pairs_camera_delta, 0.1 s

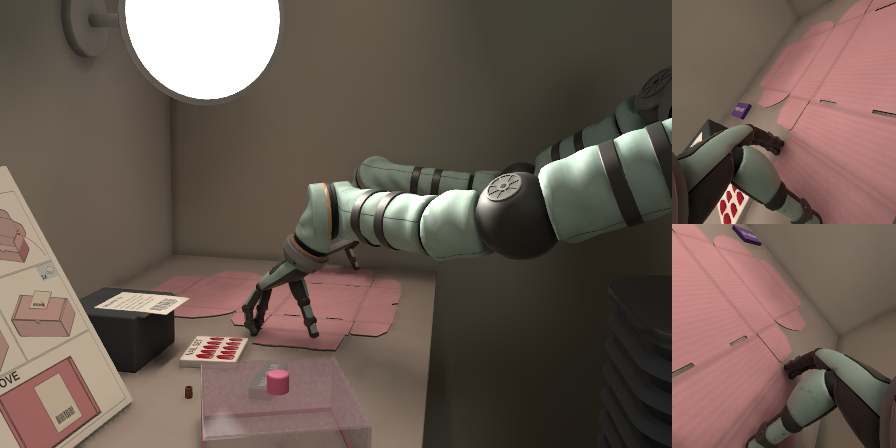R -9 88 1360, 7 98 17, -99 6 9, 81, tips 13 -11 103, 18 89 104, 4 84 105. L -78 154 975, 6 99 13, 91 0 -42, 81, tips 13 10 103, 18 -89 104, 4 -84 105. Base. Camera 1120, 3 -98 -17

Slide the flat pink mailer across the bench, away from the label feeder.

R: position x=+3 y=+2 z=+1 rotation rx=-0.1 ry=+0.1 rz=-0.5 thumb thumb_x=+0 thumb_y=+0 thumb_z=+0 index index_x=+0 index_y=+0 index_z=+0 middle middle_x=-1 middle_y=+8 middle_z=+0 | L: position x=+2 y=+3 z=+0 rotation rx=-0.2 ry=+0.0 rz=-0.4 thumb thumb_x=+0 thumb_y=+0 thumb_z=+0 index index_x=+0 index_y=+0 index_z=+0 middle middle_x=-1 middle_y=-7 middle_z=+0
